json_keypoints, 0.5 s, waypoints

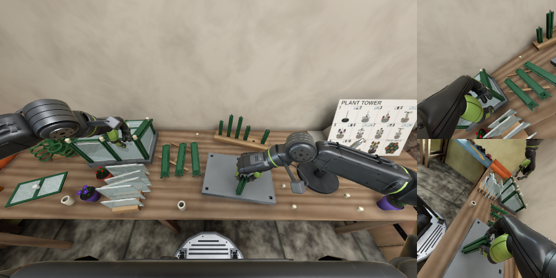R 324 -130 166, 1 2 -100, 14 99 2, 4, tips 15 33 123, 16 60 125, 6 45 63, -10 43 56, -22 42 51. L 420 302 265, 0 0 -100, -100 0 0, 12, tips 15 -33 124, 24 -61 125, 6 -60 125, -10 -40 66, -21 -39 59. Base. Head 0 49. Camera 98 1 647, 66 0 -75, 0 -100 0
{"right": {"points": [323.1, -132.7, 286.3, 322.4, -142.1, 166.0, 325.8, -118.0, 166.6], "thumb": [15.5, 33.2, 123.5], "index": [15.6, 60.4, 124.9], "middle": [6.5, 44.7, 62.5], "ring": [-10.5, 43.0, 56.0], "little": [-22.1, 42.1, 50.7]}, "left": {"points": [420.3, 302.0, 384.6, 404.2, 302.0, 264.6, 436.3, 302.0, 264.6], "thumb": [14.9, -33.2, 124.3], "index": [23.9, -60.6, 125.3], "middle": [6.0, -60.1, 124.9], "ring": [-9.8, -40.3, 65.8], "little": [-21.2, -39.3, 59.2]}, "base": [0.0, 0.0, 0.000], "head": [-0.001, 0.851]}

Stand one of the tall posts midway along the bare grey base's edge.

{"right": {"points": [322.7, -132.6, 283.9, 321.7, -140.7, 163.7, 324.5, -120.9, 164.1], "thumb": [19.4, 66.6, 107.7], "index": [22.6, 27.3, 108.0], "middle": [6.4, 45.0, 63.2], "ring": [-10.8, 42.7, 55.7], "little": [-21.8, 42.0, 50.6]}, "left": {"points": [421.0, 301.9, 384.3, 404.9, 302.0, 264.3, 436.9, 302.0, 264.3], "thumb": [14.8, -32.7, 124.0], "index": [23.7, -60.1, 125.3], "middle": [6.8, -60.0, 125.0], "ring": [-10.2, -40.3, 65.8], "little": [-21.0, -39.3, 59.7]}, "base": [-0.1, 0.2, 0.000]}
